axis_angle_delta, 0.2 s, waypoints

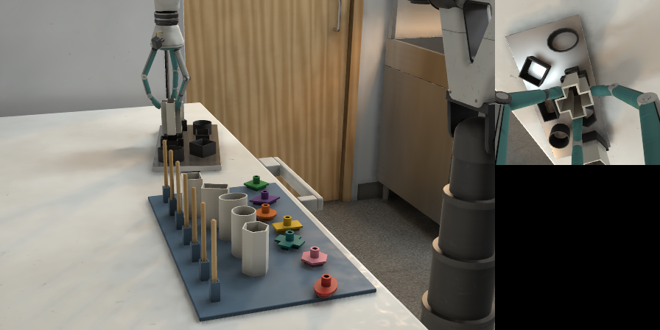R 511 -583 999, 0 -1 -100, 47 -88 1, 41, tips 0 -28 199, 24 13 200, -23 13 199. Base. Camera 903 1022 1425, -33 -88 -34, -94 35 0

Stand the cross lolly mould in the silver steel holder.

position: 0.0 0.0 -1.5; rotation: -0.09 -0.17 -0.98 0.3; gripper: 2.7; thumb: 0.0 0.5 -0.1; index: -0.7 -0.5 -0.2; middle: 0.7 -0.4 -0.2
base: 0.0 -0.1 0.0
